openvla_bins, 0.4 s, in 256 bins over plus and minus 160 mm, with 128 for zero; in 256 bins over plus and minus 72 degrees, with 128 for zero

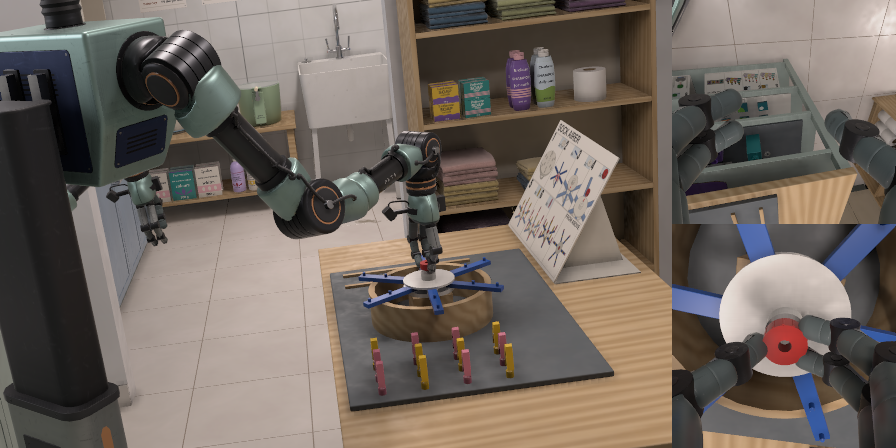R 185 77 1877, 11 95 30, -30 -25 92, 17, tips 0 -18 144, 12 17 145, -12 14 145. L -406 16 2152, 26 84 48, -3 -49 87, 54, tips 0 36 145, 12 -35 147, -12 -35 146. Base. Camera 789, -12 -95 -30

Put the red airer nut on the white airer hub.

127 128 127 138 213 154 4 128 128 128 128 128 128 128 128 128 128 128 128 128 128 128 111 128 128 128 128 128 128 128 128 128 128 128 128
